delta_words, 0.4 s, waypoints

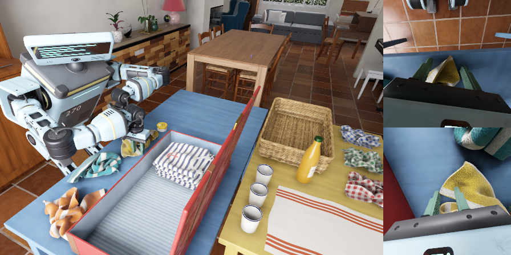R -225 724 905, 0 100 0, -95 0 31, 34. L -325 721 1061, 1 100 -1, 66 0 75, 68. Base. Camera 740, 2 54 84, 100 -4 0

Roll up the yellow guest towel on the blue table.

R left 3 down 4 away 1 tipaway 0 close 10 L right 0 B500500500
